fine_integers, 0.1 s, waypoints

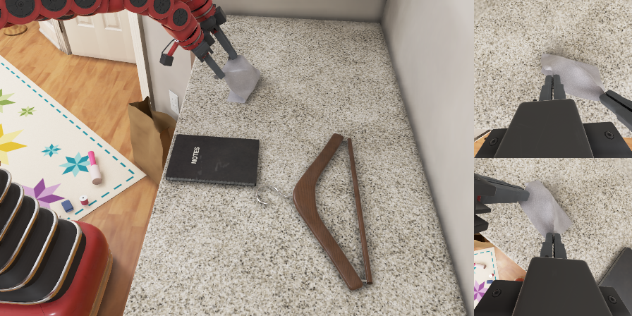R 717 176 89, 43 29 -86, 57 -82 0, 2. L 745 274 90, 52 6 -85, 11 -99 0, 2. Camera 840 -814 757, -5 71 -70, 100 8 1
71745,17641,8935,-27533,-8558,-7679,185,74470,27376,9034,-29951,-1742,-8378,179

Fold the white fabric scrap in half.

73644,18821,6935,-27523,-8581,-7678,496,77448,27644,7034,-29935,-1731,-8404,405
